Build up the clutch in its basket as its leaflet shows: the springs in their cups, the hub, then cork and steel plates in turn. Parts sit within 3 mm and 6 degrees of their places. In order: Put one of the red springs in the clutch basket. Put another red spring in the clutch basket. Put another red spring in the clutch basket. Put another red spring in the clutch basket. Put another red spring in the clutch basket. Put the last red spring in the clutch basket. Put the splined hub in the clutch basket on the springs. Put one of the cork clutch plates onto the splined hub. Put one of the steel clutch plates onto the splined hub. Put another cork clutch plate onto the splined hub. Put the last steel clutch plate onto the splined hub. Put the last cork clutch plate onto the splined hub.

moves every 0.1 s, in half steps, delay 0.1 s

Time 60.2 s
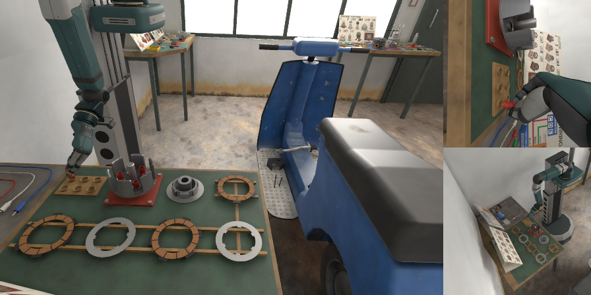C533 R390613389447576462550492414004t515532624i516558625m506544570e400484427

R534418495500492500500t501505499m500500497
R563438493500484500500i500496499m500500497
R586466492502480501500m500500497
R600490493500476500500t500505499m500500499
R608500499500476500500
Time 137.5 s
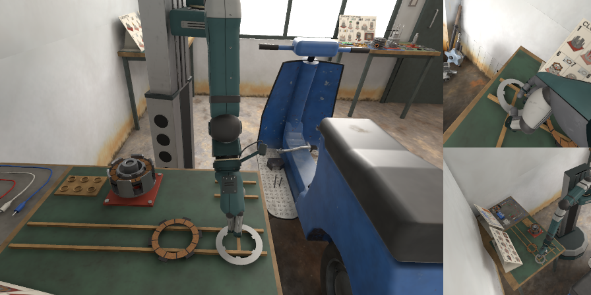C533 R510620346518598498489500401016t517525607i517569608m506543574e494492418

R502500501498502499500
Rt500499500
R500500500500500500500
hold
hold
R500512500
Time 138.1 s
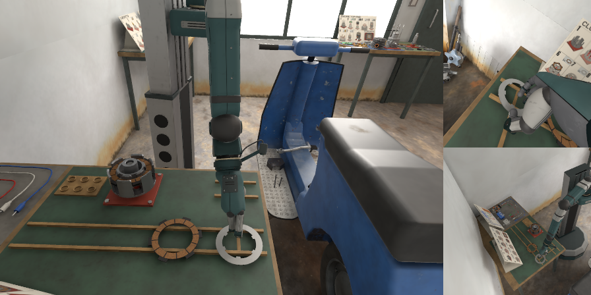C533 R510620346519598497489500401019t517523607i517571608m506543574e494492418

R499524502
R500526503
R500520500500500500500t500505500i500495500
R500512500
R499504494i500495500
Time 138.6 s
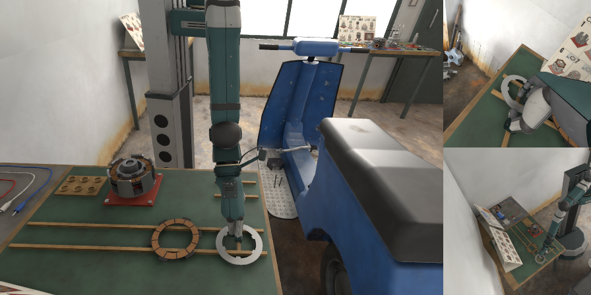C533 R510625346519598498489500401016t517525607i517569608m506543574e494497418

R499500494i500495500
Rt500497500i501495500
Ri501495500
Ri501495500
Rt500498500i501495500
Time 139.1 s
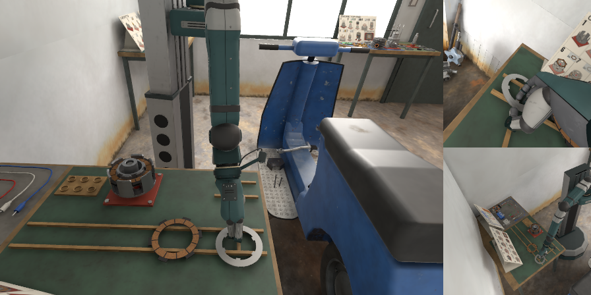C533 R510626345519598498489500401012t517525607i518561608m506543574e494498418

Ri501495500
R500500500i500495500
Ri500495500
Ri500495500
Rt500503499i500498498
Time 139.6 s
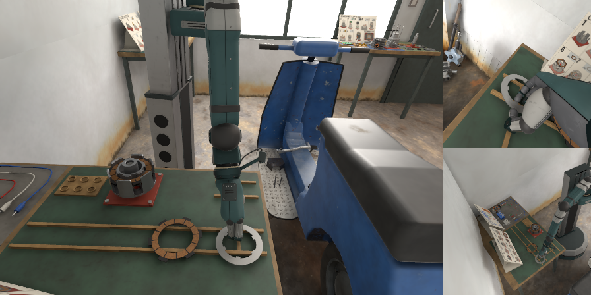C533 R510625345519598498489500401010t517524607i519555609m506543574e494498418

Rt500505498i501496496m500500498
Rt500507498i501494495m500500497
Rm500500497
R500498500i501493497m500500497
Rt500504498m500500497
